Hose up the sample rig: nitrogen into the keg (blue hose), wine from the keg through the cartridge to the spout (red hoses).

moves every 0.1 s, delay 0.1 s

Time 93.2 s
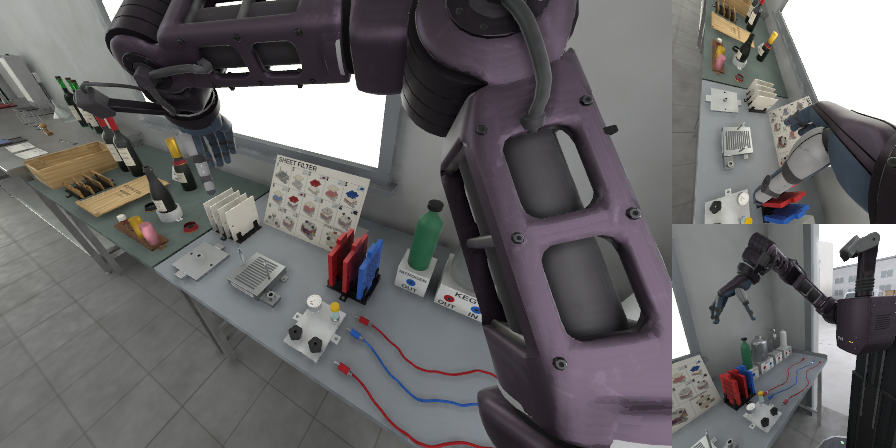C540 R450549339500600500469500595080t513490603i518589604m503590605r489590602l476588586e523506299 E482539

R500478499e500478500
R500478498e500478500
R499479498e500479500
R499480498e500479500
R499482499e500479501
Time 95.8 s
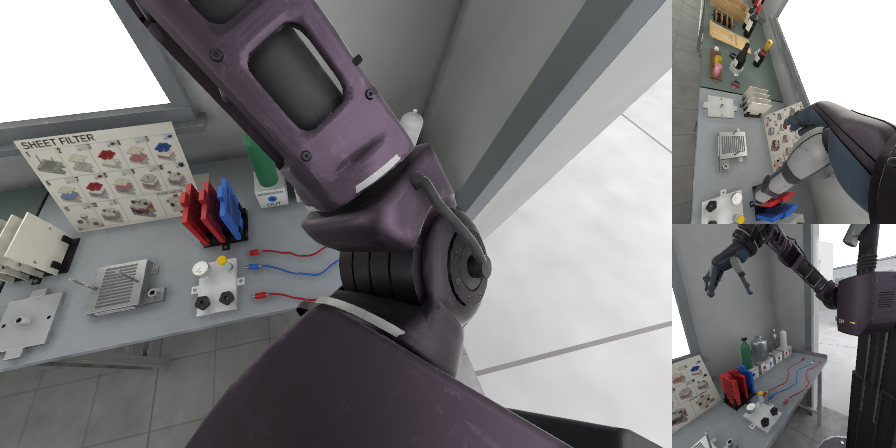C559 R386542280500600500413500550080t513490603i518589604m503590605r489590602l476588586e468498300 E439559

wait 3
Ri501500500r500487501l500496502
Ri502500500m501500500r500463494l502476506
Rm502500500r502448471l505451493
Rr502460456l506451469
Rr502484464l504473462
Rr501497484l501494472
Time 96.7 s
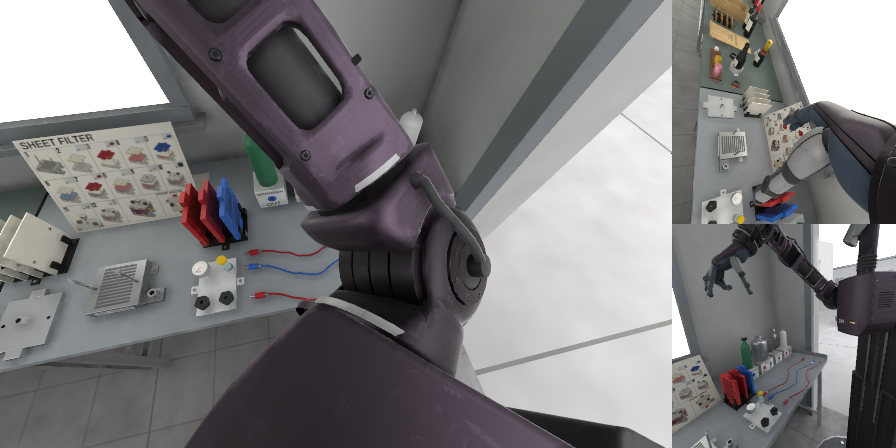C559 R386542280500600500413500549080t513490603i520589604m505590605r491534567l482533569e468498300 E439559

Rl500500491
Rr500500496l500500496
R500501497499500500500
R499505493496501500500r500500498
R497510487490501501500r500500499
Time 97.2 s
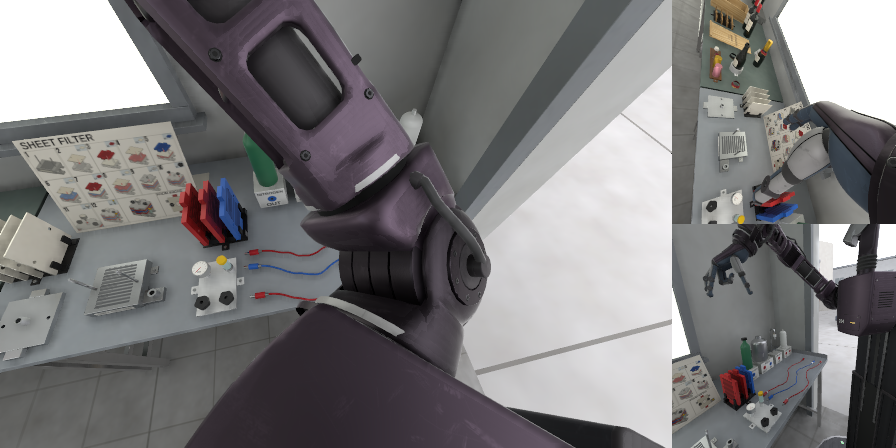C559 R386542280500600499413500549080t513489603i520589604m505590605r492534556l482532551e468498300 E439559

R495516480484502501500
R494520473477504501500
R495522466471506501500
R496523460464508500500
R497520457459511497500
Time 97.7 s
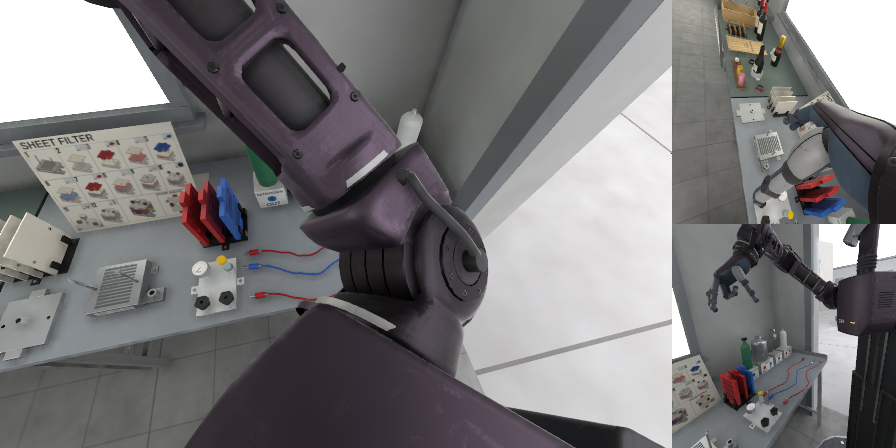C559 R384551267497594466416516552080t513489603i520589604m505590605r492534555l482532550e464505304 E439559

R497516455453514494500e488539520
R498509456448517490500e489545521
R498502460442520485500e492551521
R497495469438523480500e496554520
R496490481434525475500e500556519
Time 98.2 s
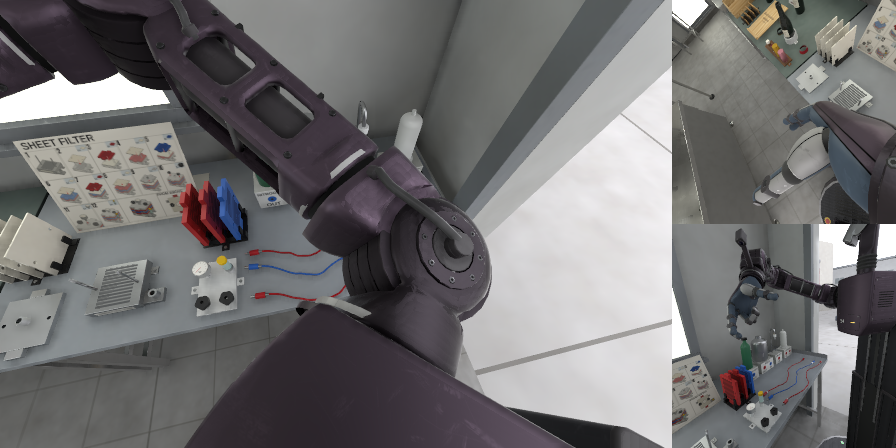C559 R382556244487536408436568535080t513489603i520589604m505590605r492534555l482532550e459525314 E439559

R493488496431526470500e506561519
R491490512428525465500e510566516
R489496529427524463500e515565513
R489505544426523461500e521565510
R491518557423521460500
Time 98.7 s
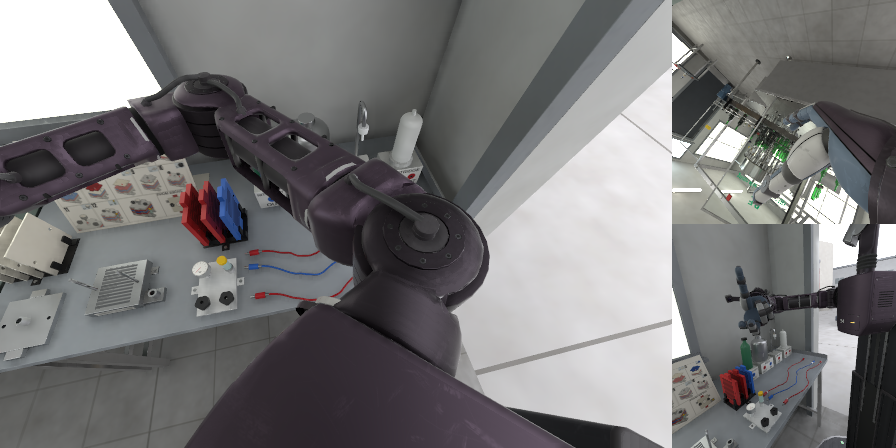C559 R376549246438448442482582446080t513489603i520589604m505590605r492534555l482532550e462556322 E439559

R496531566422520462500
R502546571421521464500e537560500
R510557571423521468500e541554497
R520567570423523472500e545550495
R530573566426525477500e548543493
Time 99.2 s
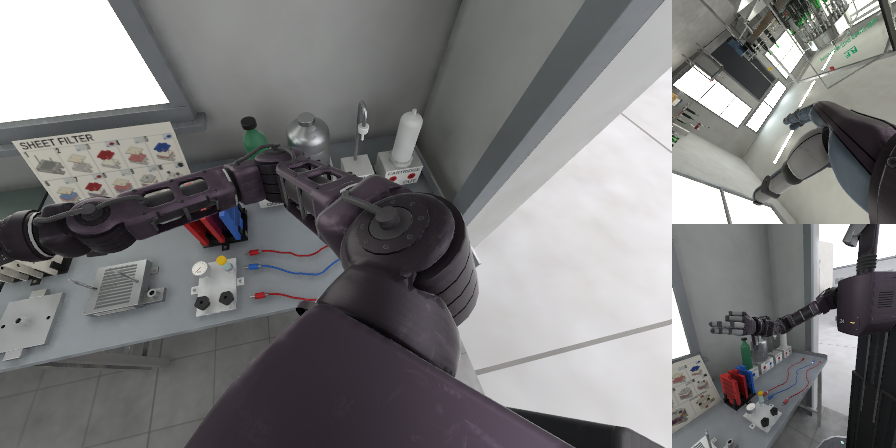C559 R374572288407502536466459415080t513489603i520589604m505590605r492534555l482532550e484591323 E439559

R539576559431527481500e548536492
R547575552436529484500e548530491
R553573545441532487500e548525490
R557567537448533490500e545519489
R559561530455533492500e543514490
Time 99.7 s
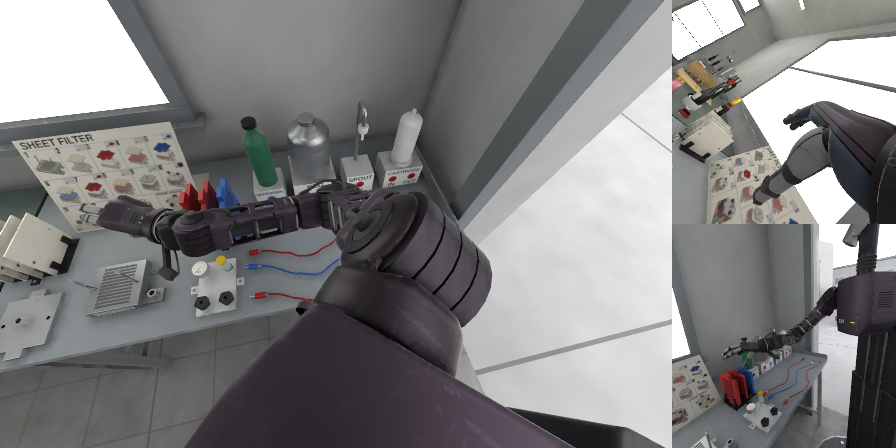C559 R395610314434569532431429511080t513489603i520589604m505590605r492534555l482532550e504604320 E439559

R559554525461533493500e540509491
R557545519468531494500e535505492
R553538514474529495500e531503493
R547531511480526496500e526501494
R541525508484523496500e522500495
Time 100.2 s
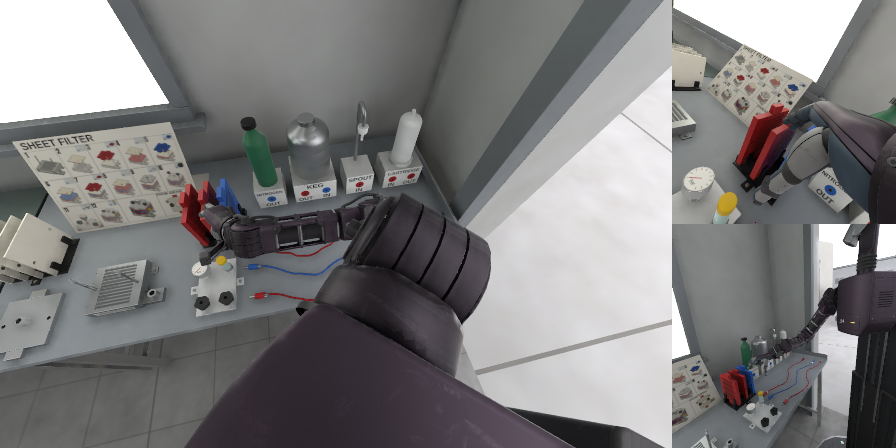C559 R426637326454589508454469583080t513489603i520589604m505590605r492534555l482532550e524609315 E439559

R533518506488518497500e517499496
R525513503492513498500e513499497
R515507501495508498500
R506503500498504499500
R501501500
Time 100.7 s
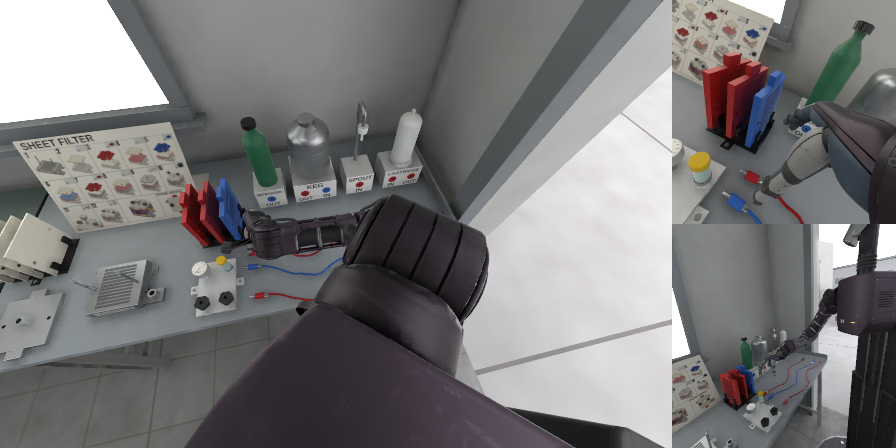C559 R442646329459591502480489597080t513489603i520589604m505590605r492534555l482532550e532609313 E439559

hold
hold
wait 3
R499499498
hold
hold
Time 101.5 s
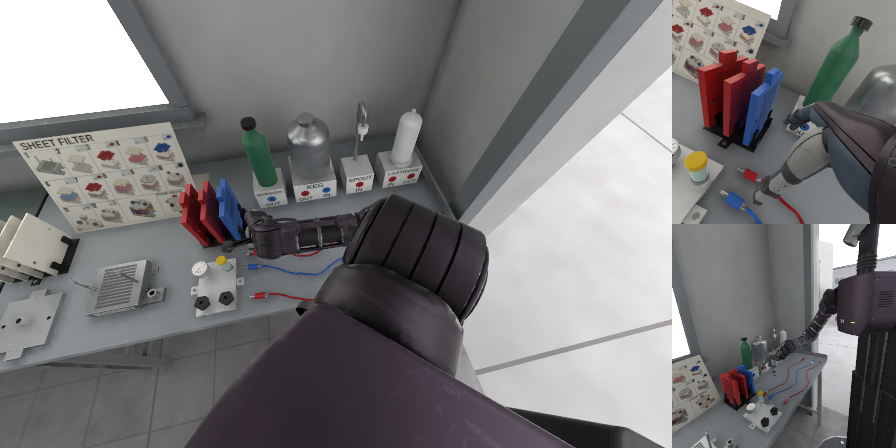C559 R442646329459591502481489598080t513489603i520589604m505590605r492534555l482532550e532609313 E439559

Rt500501500i500499500m500499500
R499503499t500512501i500485501m500488500
R499506500t500512501
R500510501t500514501i500488500m500488500
R500512502t500513500i500489500m500488500
R499514502t500513500i500488500m500488500
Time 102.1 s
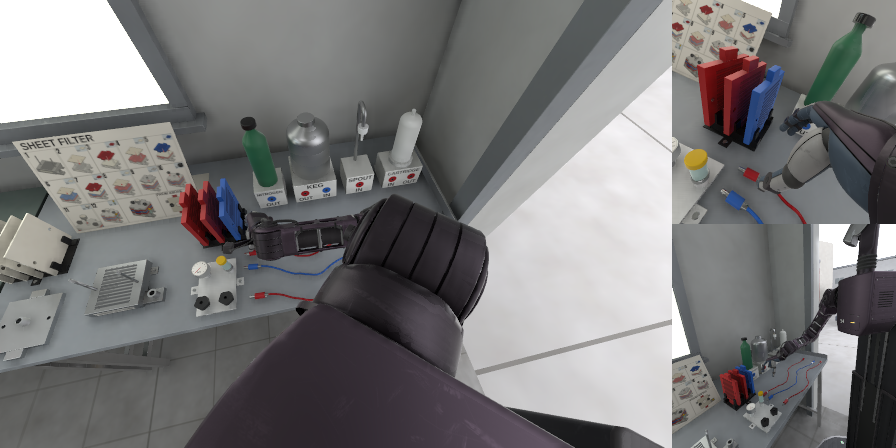C559 R442650329460591502481489598058t513504605i520573605m505576605r492534555l482532550e532610312 E439559

R499514502t500511500i500490500m500488500
R499515503t500504500i500495500m500495500
R499516503500500499500t500503500i500498500m500495500
R499516503t500503499i500497499m500497499
R499515502t501520495i499489498m500489497r500500498l501501498
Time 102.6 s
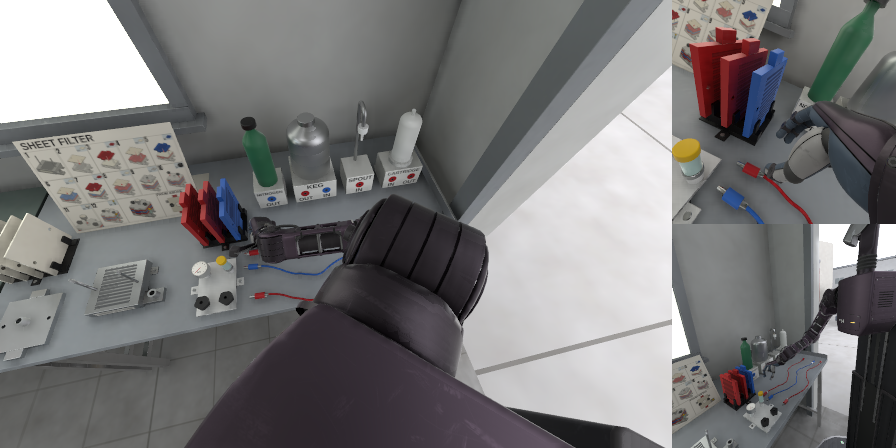C559 R442658331460592502481490598034t513516605i520562605m505563605r492534555l482532550e531611310 E439559

R500514502t500508499i500496500m500496499r500500499l501500499e499501500
R500513502t500496501i501503501m500502501r500500501
R499511502l500500501
R499510502r500500501
R499509501
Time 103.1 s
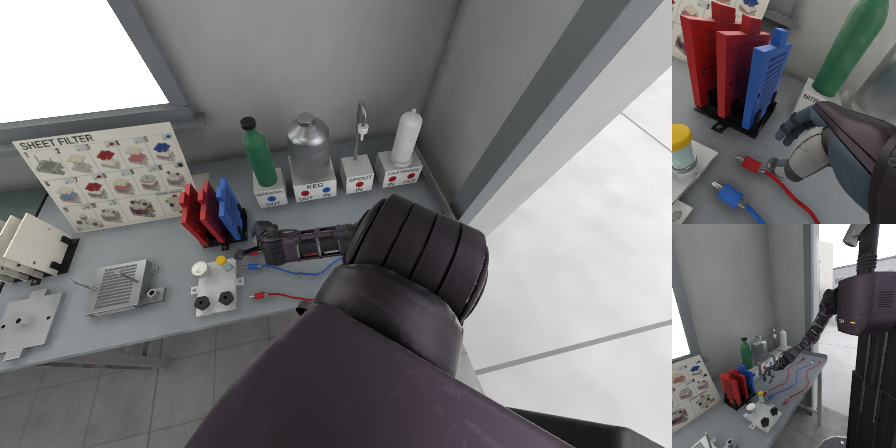C559 R442664332460592502481490598027t513520604i520559605m505560605r492534555l482533550e530612309 E439559

R500507500
R500504500
hold
hold
hold
R496506498500499500500
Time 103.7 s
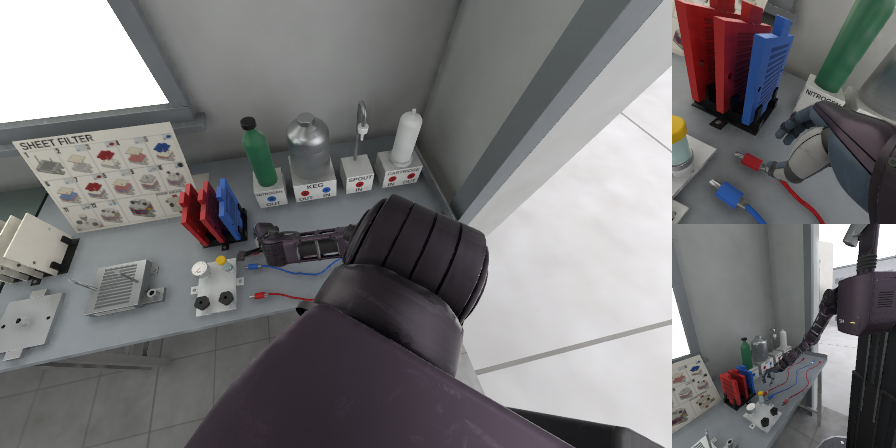C559 R442667333460592502481490598031t513517604i520561605m505561605r492534556l482533550e530613308 E439559

R492513497
R489521497500499500500
R489524497
R492522497
R497519498
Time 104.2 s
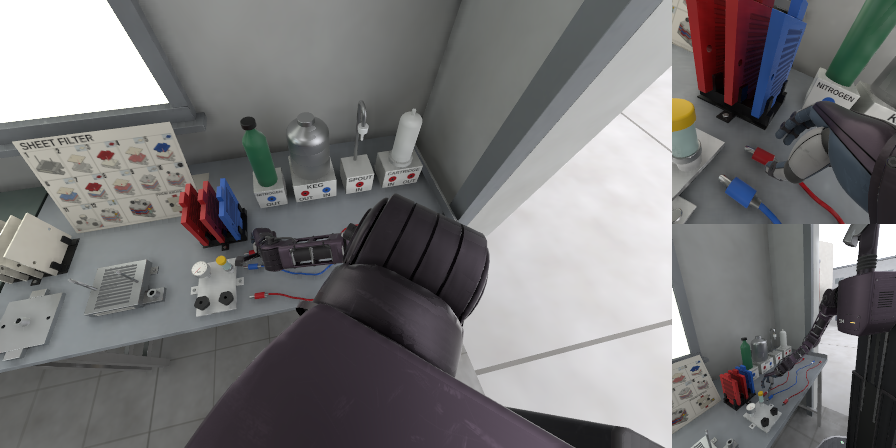C559 R438675332460592501479490597031t513517604i520561605m505561605r492534556l482533550e525616305 E439559

R499512499
R499506499
hold
hold
R500502499
R500503499
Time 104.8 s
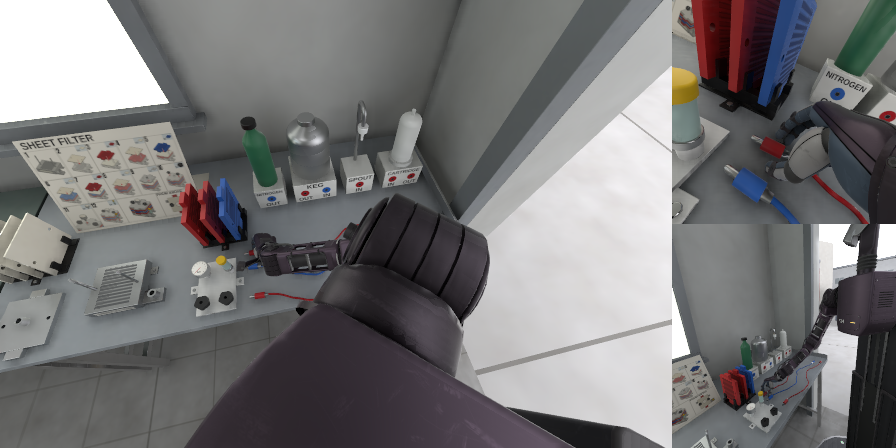C559 R437681332460592501479490597031t513517604i520561605m505561605r492534556l482533550e522618302 E439559

hold
R499503500t499500500
R499503500
Rt498499500
Rt499504500i500494500m500495500
hold
Ri500494500m500495500
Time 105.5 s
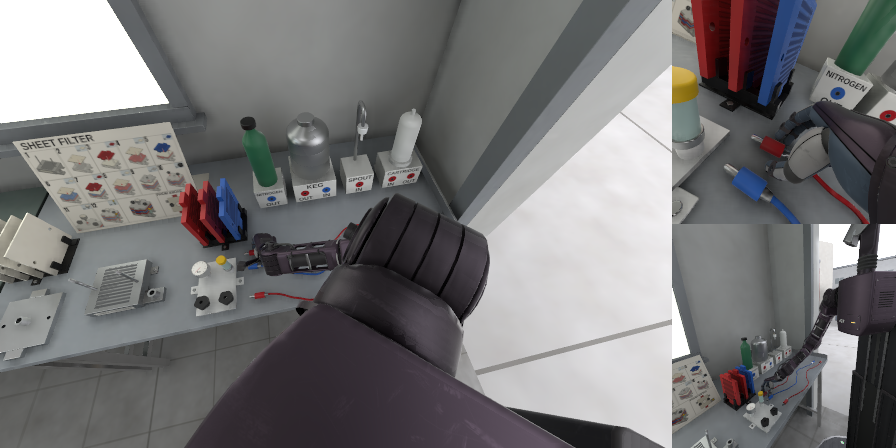C559 R437681332460592501479490597027t514519604i520558606m505559605r492534556l482533550e522618303 E439559

Rt499504500i500494500m500495500
Rt499504500i500494500m500495500
Ri499494500m500495500
Rt499504500i499494500m500495500
Rt499500500i500499499m500495500
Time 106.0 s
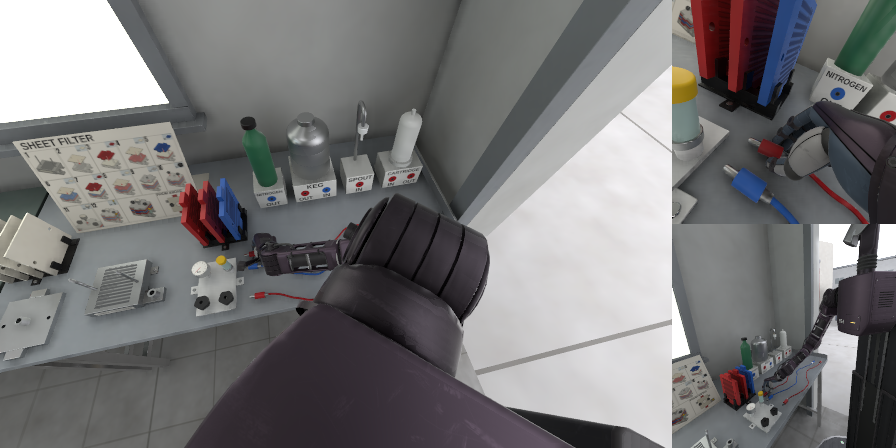C559 R437681332460592501479490597016t514522605i520550606m505552605r492534556l482533550e522618303 E439559

Ri500499499m500495500
Rm500495500
Rt499503500i499498500m500499500
Rt500512497i499494498m499497498r500500499l500500499
Rt500519494i498491497m499493496r500500497l500500498
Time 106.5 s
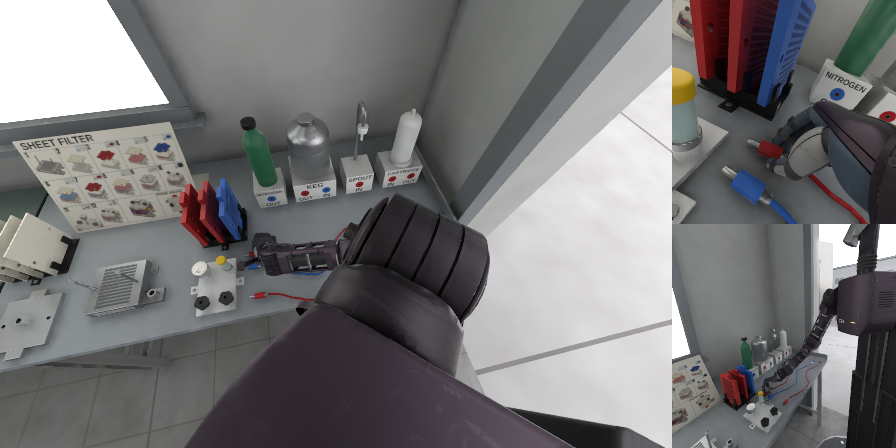C559 R437681332460592502479489597015t514521605i520549606m506549606r492534556l482533550e522618302 E439559

Rt501523492i498489495m499490495
R500501499t501521493l501500498
R501497500499501501500i498488495r500500498l501501498e502497504
R502490501498503501500r500500498e505496506
R504480503497506502500t501514496i498491497m500495498r500500498l500500498e509495507
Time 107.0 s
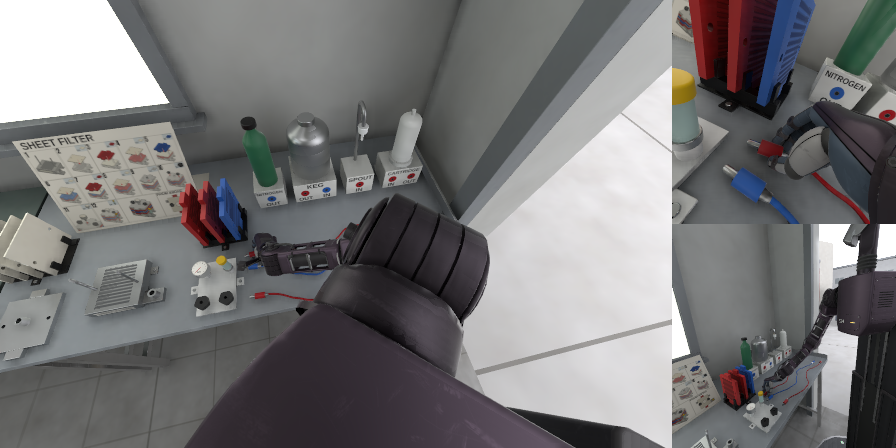C559 R437679332459591501481491598011t513524604i521548605m505547604r492534552l483534547e523617303 E439559

R507475504495509503500t502514496r500500498l500500498
R510475506493512504500r500500498
R514479508492515505500r500500498l500500498
R515484509491516506500
R516488509491516506500
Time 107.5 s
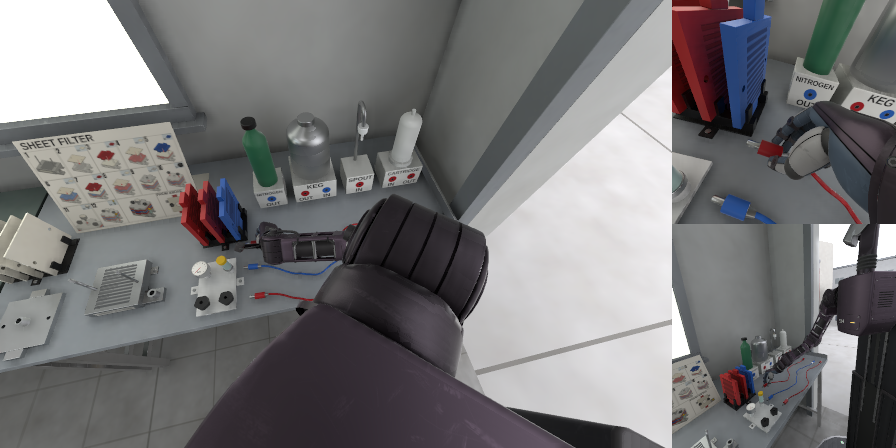C559 R443668336452588499505503600011t513524604i521548605m505548605r492534549l482534544e529615305 E439559

R517490509491516505500r500501499l500501499
R517493510491516505500e510497500
R516495510491516505500e509498500
R516496509492516505500e509499498
R517497509492517505500t503515496r499501499l500501500e509499497
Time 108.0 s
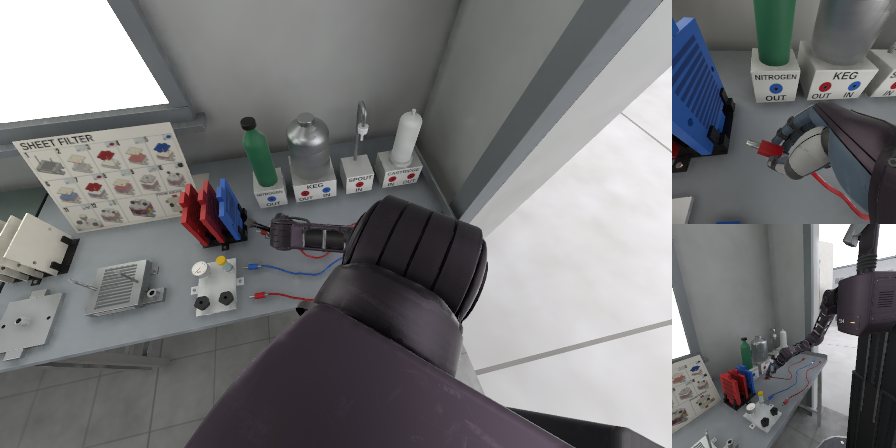C559 R451664341444583500529520594011t513524604i521548605m505548605r492535548l482534543e534614304 E439559

R518498509491517506500
R517499509491516506500
R517499510491516505500
R517500510491516505500
R517501510491516505500
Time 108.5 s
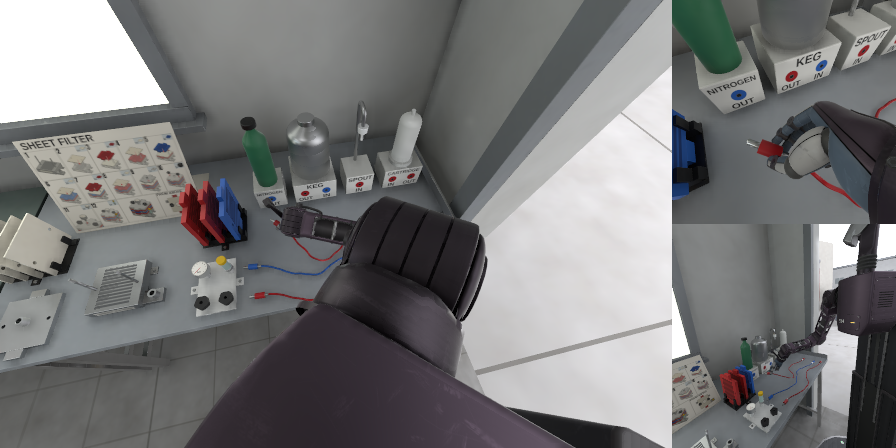C559 R461663347436576506554540574011t514524605i521549605m505547605r491536547l482535543e539614302 E439559

R516501511491516505500
R516501512491516505500
R516503512491516506500
R516504513491517506500e502499500
R515505514491517505500
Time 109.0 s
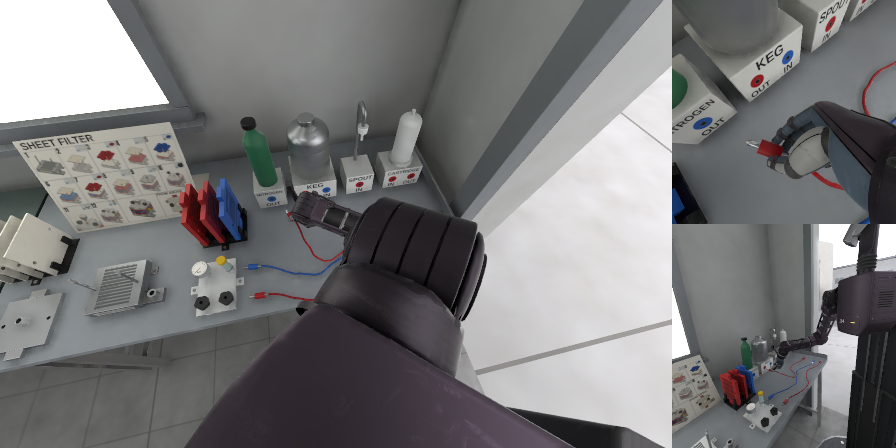C559 R470665354431571513567557547011t514524605i521549606m505547605r491536547l482535543e541614300 E439559

R514506515491516505500
R513508516492516505500i497490496m500496498r500501500
R512509518492515505500
R510511518492514505500
R508511516493512504500
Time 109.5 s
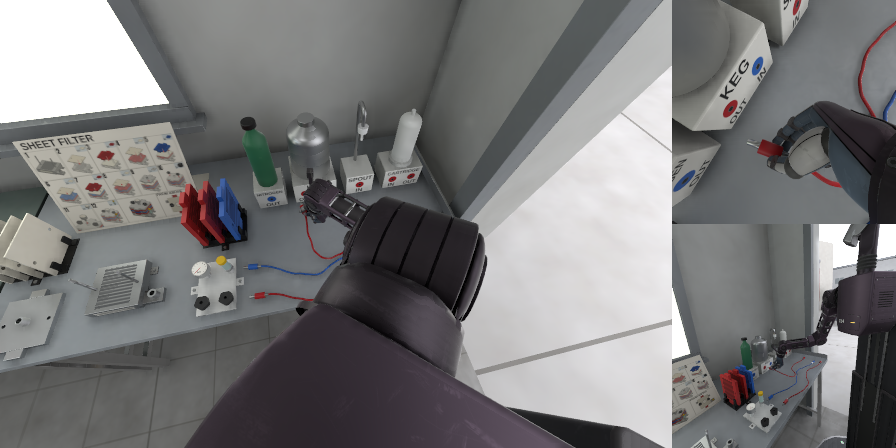C559 R476668363429567521570568520011t514524605i519549605m505548605r491536547l482535543e539615301 E439559

R506509512495509502500
R503505508497506501500
R501502504499503501500
hold
R500500499
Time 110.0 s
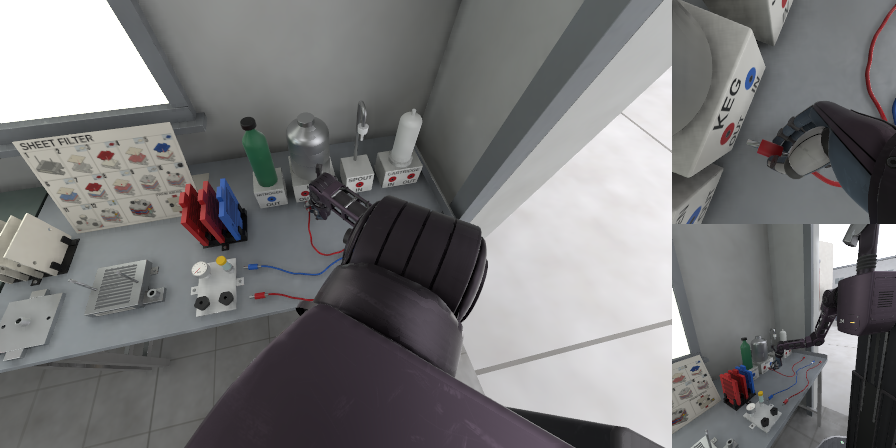C559 R479672368429566526569572507011t514524605i519549605m505548605r491536547l482535543e535615303 E439559

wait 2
R498500502499501500500
R497500506497501499500
R496501508497501499500
R496501509497501499500
R497500508
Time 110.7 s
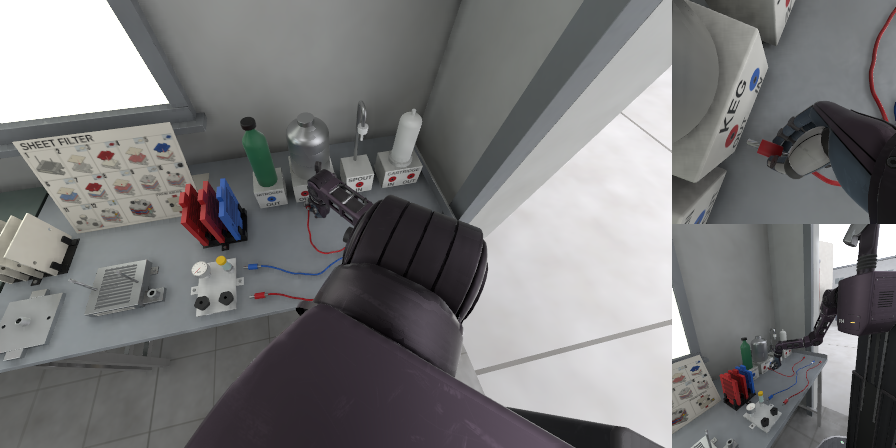C559 R478673370430567524570571504011t514524605i519549605m505548605r491536547l482535543e532614305 E439559

R498499507
R498499504t502515495i499490496m500497499
R499499502
R499499501
hold
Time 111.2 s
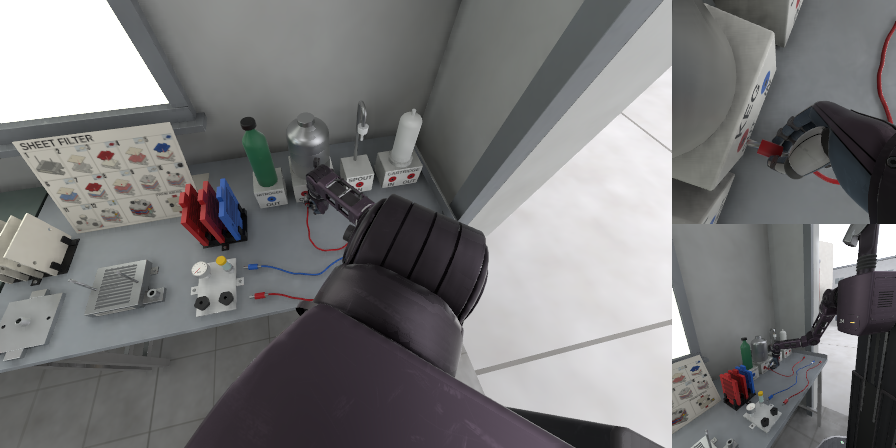C559 R477673373430568524570571502011t513524604i521549605m506548605r491536547l482535543e529613308 E439559

hold
hold
R499500499497501499500
R499499499494502499500
R499499501
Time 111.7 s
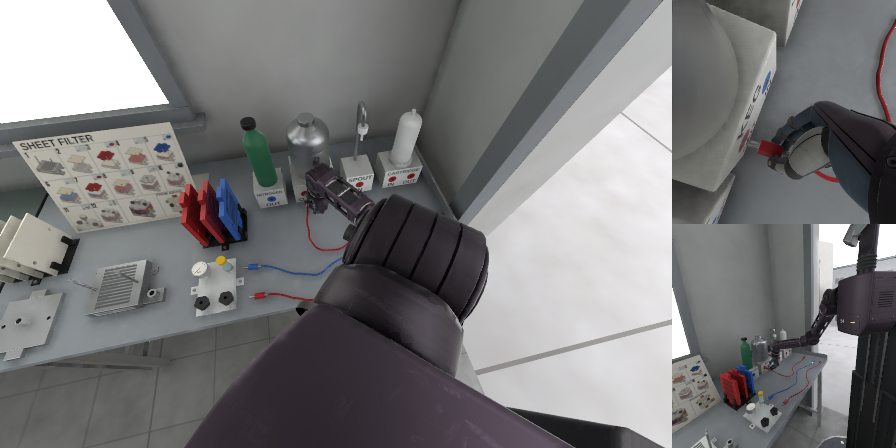C559 R477673374431569522571571500011t513524604i521549605m506548605r491536547l482535543e528613309 E439559

R498499502498501500500
R499499502t504514495m499495498
R499499502
R499500503
R499500503
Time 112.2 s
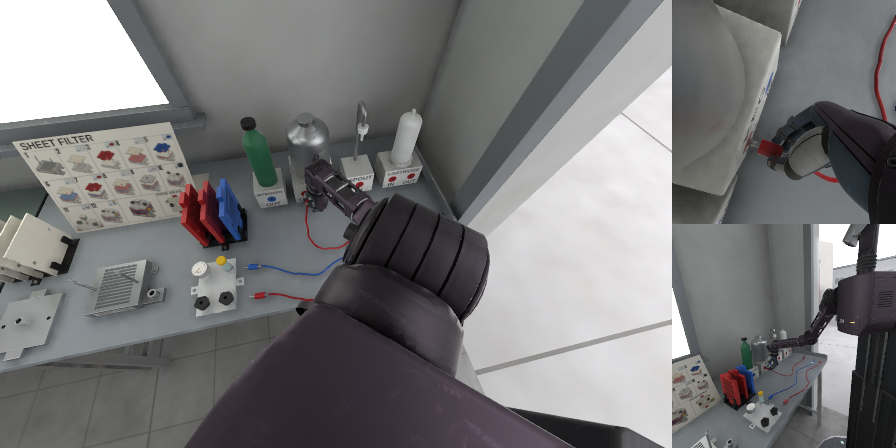C559 R476673375431570521571571496011t514524604i521549605m505548605r491536547l482535543e526612311 E439559

R499499502
hold
Rt504517495i497489495
Rt504519494i497488495m500494498
Rt504521493i497487494
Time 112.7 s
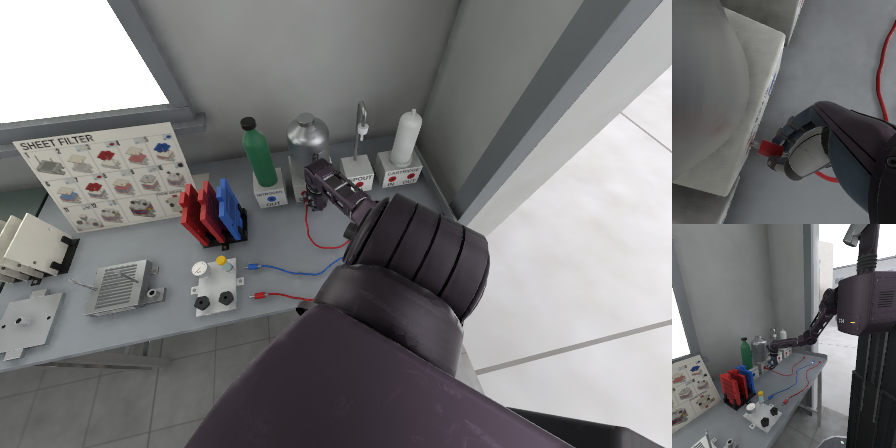C559 R476673376431570521571571496011t513524604i520548605m505548605r491536547l482535543e525612311 E439559

R500500502m500493497
R500500503
R499500504i498487495
R499500504
R499499504
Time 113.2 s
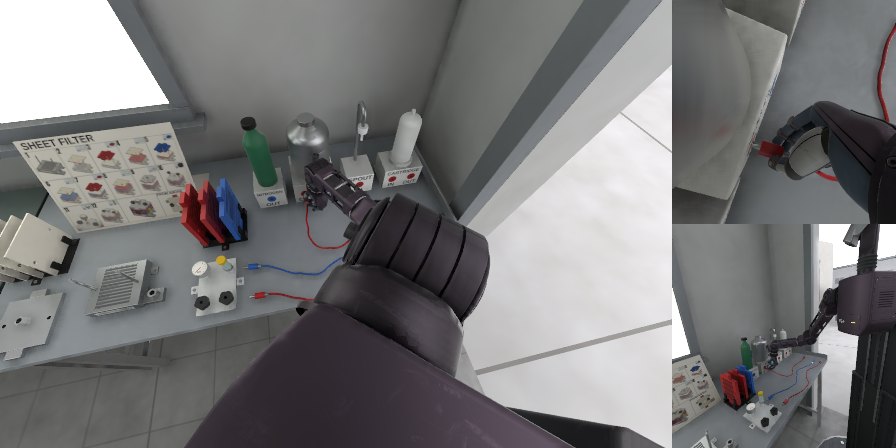C559 R476673376431570521571571496011t512525604i520548605m505548605r491536547l482535543e525611312 E439559

R498499504501500500500
R498499504
Rt507520493i496487494
hold
hold
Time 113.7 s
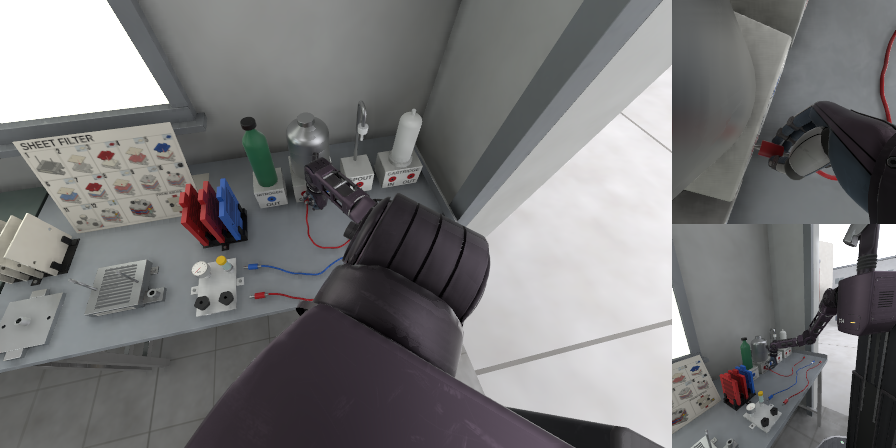C559 R476673377431570521571571497011t512525604i520548605m505548605r491536547l482535543e524611312 E439559

hold
R499498501t507525490i498484493m499490495
R498497501t509538479i497478488m499483490
R497497503t509543472i496474485m499480488
R497498504t509544471i495473485m499480488
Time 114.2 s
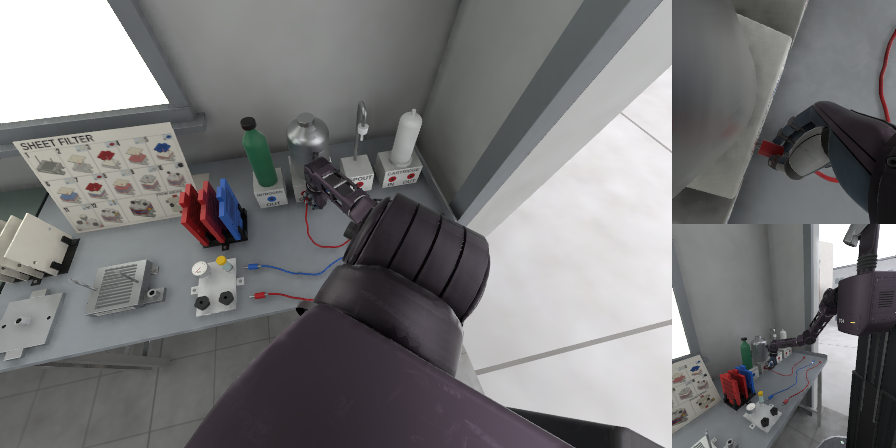C559 R476673377431570521571571497009t513525604i519548605m504547605r491536547l482535543e524611313 E439559

R497498506i495472484
R496497509m499479487
R495497511
R494496513t507543471i495474486m498478485
R493496515
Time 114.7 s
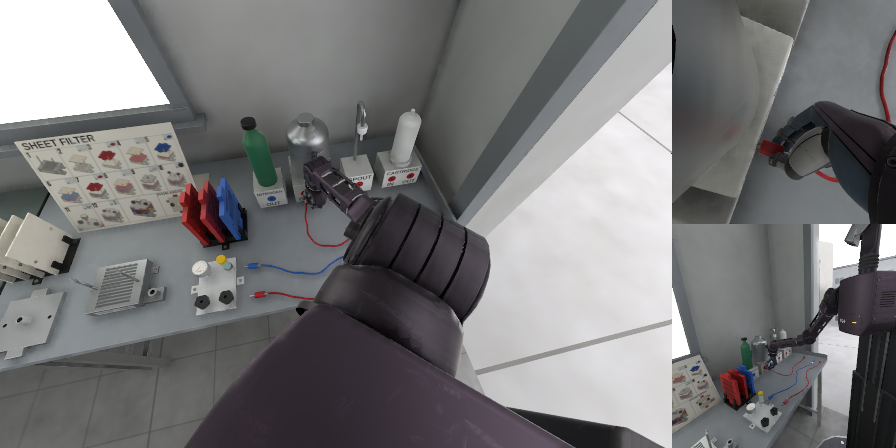C559 R475673379432570522571571497009t513527603i520549606m504547605r491536547l482535543e522611315 E439559

R492495517
hold
hold
hold
R496496509t506537478i495476488m499480488r500500499
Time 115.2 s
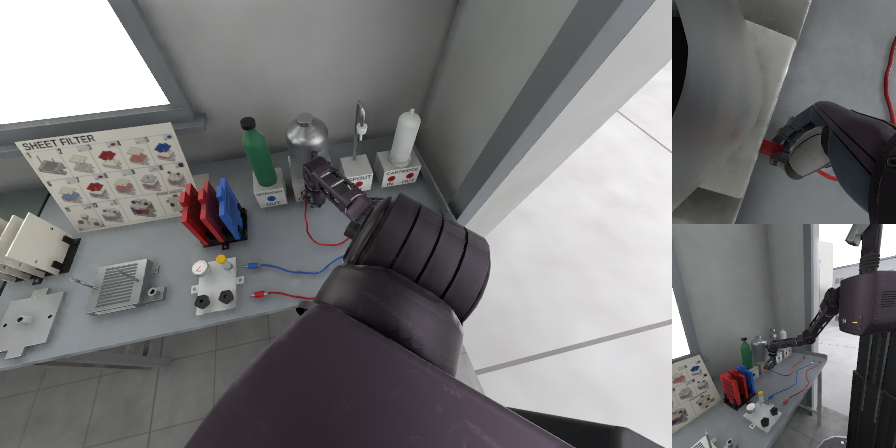C559 R474673381431569524570571498009t513528603i520550606m505548605r491536547l482535543e521611315 E439559

R498497505t505532484i496479491m499482491
R499499501t504528487i496481492m499484492
R500500498t503526489i496482493m499485493e504497504
R500499498t502525490i495485494m498487494
R500499499t500525490i493487494m496489494
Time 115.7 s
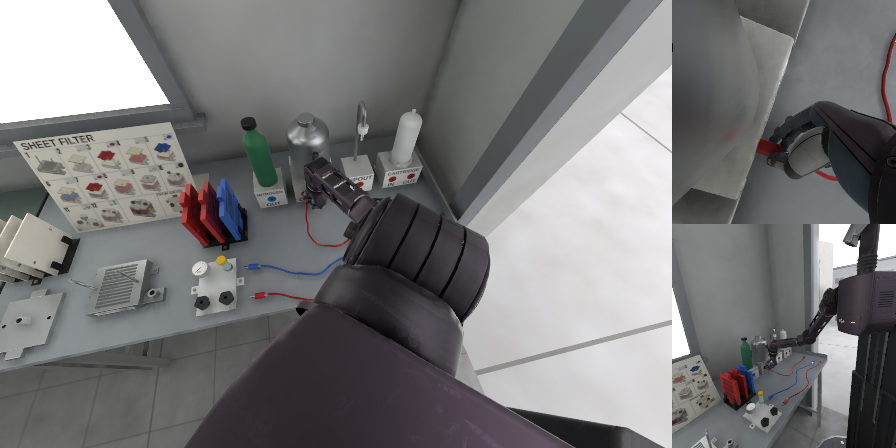C559 R476673378431569522571571497010t515525604i523548606m508547605r491536547l482535543e524611313 E439559

Rt500524491i495487495
Rt501523491m500490494
R499499497497499499500i497487495m500490495
Rt501522492i497488495
R500500497
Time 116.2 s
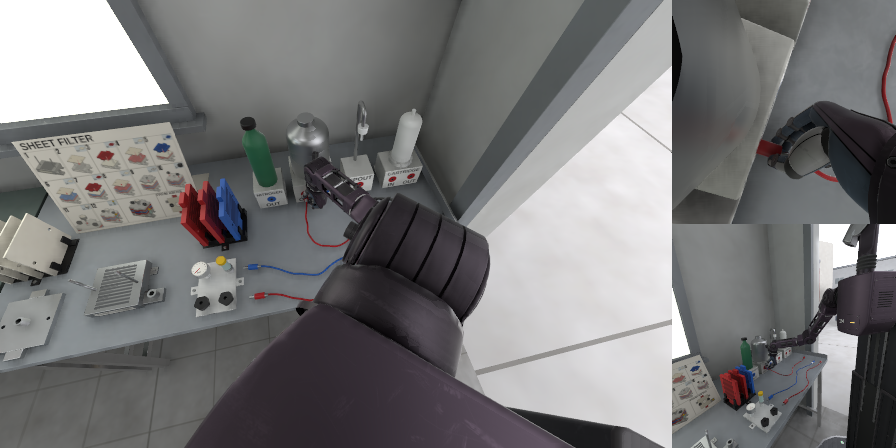C559 R476672378431569523570571498010t514525604i521549606m505547605r491536547l482535543e525611313 E439559

R500500497498499499500t500517494i498491496m500493496
Rt500506499i499497499m500498499
R500500498t500499500i500501500m501501500
R500499498t500497500i500503500m500503500
R501498497t500496499i500505500m500505500
